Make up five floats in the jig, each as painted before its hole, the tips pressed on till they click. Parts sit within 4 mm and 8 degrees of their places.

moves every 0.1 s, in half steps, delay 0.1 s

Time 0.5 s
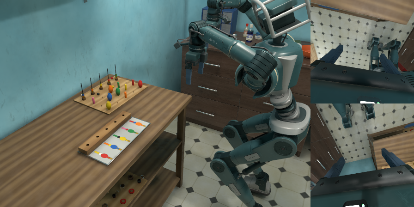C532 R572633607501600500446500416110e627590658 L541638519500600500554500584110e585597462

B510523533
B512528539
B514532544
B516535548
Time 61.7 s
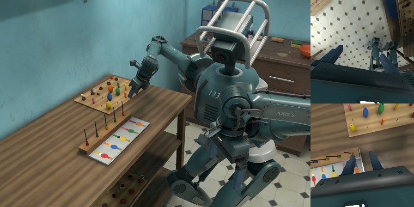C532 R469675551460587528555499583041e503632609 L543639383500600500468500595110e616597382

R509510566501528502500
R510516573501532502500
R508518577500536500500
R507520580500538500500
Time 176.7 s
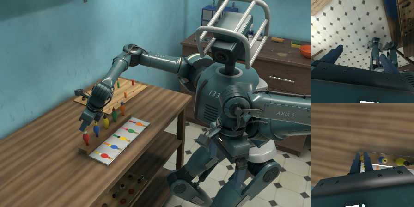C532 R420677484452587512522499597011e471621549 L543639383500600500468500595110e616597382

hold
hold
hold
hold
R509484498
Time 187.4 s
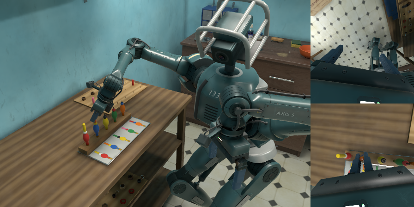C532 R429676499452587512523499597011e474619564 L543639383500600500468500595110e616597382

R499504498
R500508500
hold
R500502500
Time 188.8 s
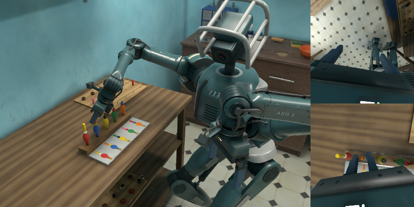C532 R429677499452587512523499597026e474620564 L543639383500600500468500595110e616597382

R524460499
R526460505500502500500e512474509
R525462516500504500500
R523470528
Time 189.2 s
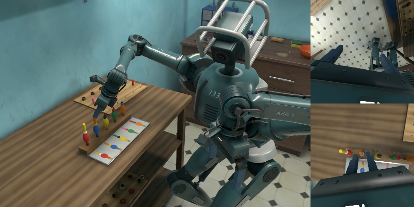C532 R434669499451587512523500597026e475616565 L543639383500600500468500595110e616597382

R520482540500504500500
R516490551500504500500
R512500563500504500500
R510508573500506500500
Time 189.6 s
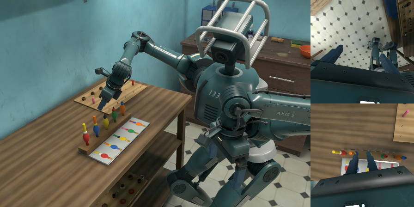C532 R438665509452587513526500597026e479614573 L543639383500600500468500595110e616597382

R505516586502508499500
R504524599502510499500
R505528606500510500500e549532578
R505528606500510500500
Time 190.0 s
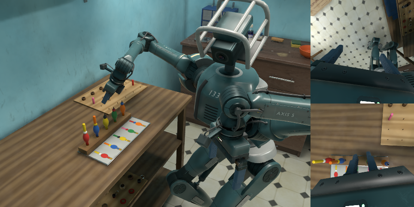C532 R439669528453587516532499595026e486620589 L543639383500600500468500595110e616597382

R506526608500512500500
R506526608502512499500
R505528606502512499500
R505528606500512500500
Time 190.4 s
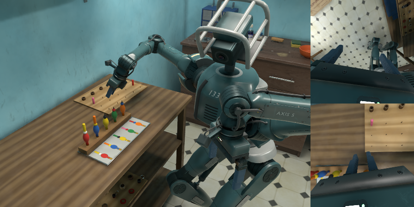C532 R440675551455587520539499592026e499629605 L543639383500600500468500595110e617598382

R506528608500512500500
R506526608502512499500
R504526609502512499500
R503526608501510502500
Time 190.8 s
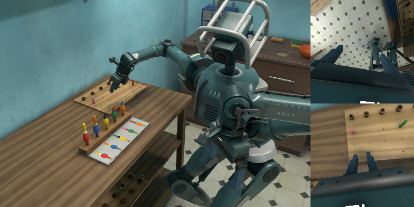C532 R442681574457587524547499588026e514639616 L543639383500600500468500595110e617597382

R506528608501510502500e566542518
R506528608500510500500e560542513
R505526606500510500500
R505526606500508500500
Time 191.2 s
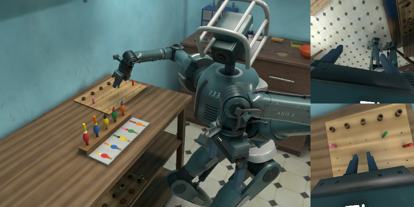C532 R443687598459587527554500584026e528648620 L543638383500600500468500595110e616597382

R506524598500506500500
R505522586502506499500
R502516563e518510501
R502508536501502502500e509514498
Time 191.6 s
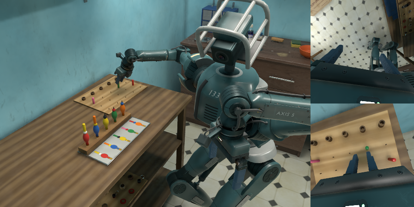C532 R444692618461587529558499582026e537652621 L543639383500600500468500595110e617597382

R501502514e504506499
hold
R500502500
R500500500
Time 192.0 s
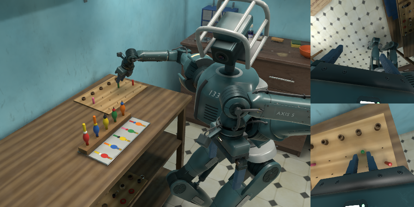C532 R444693621460587529558499582026e539654621 L543639383500600500468500595110e616597382

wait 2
R495512504
R489524508
R485536514
R485538514
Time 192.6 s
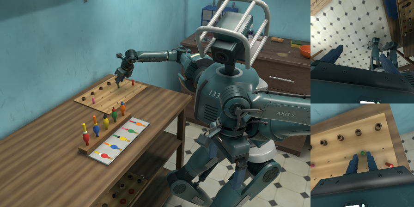C532 R443695622460587529558499582026e538653621 L543639383500600500468500595110e616597382

R487528510
R491516504
hold
hold
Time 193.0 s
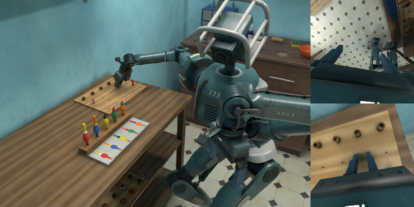C532 R440701624460587529558499582026e536652621 L543639383500600500468500595110e616597382

hold
R501500502500500500474
hold
R500500500
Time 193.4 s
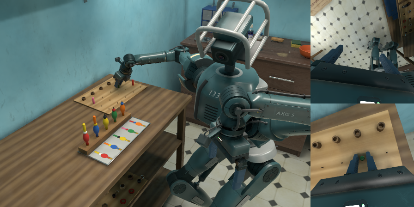C532 R440702624460587529558499582019e536652621 L543639383500600500468500595110e616597382

hold
hold
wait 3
R500486500
R500472497
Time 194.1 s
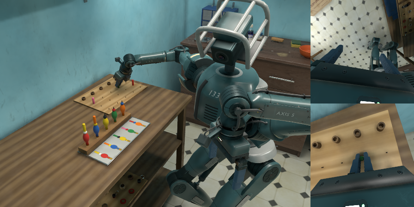C532 R440702624460587529558499582011e536652621 L543639383500600500468500595110e616597382

R502468486e496508498
R500468470500498500500
R500468440500496500500
R500468413500494500500
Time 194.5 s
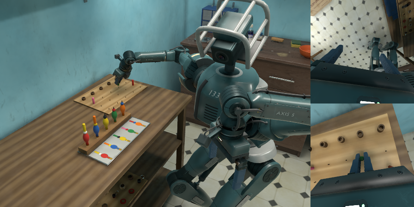C532 R440695621460587529557499582011e536653621 L543639383500600500468500595110e616597382

R500470397500492500500
R500472393499490498500
R501472392499488498500
R502472389500488500500
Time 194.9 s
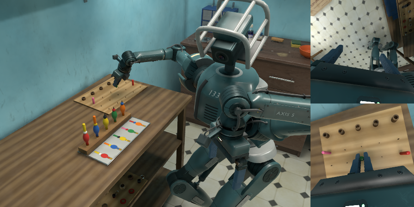C532 R440689600458587527553499585011e529648620 L543639383500600500468500595110e617597382

R501472392500488500500
R500474390499486498500
R500474390499486498500
R500472390498486501500
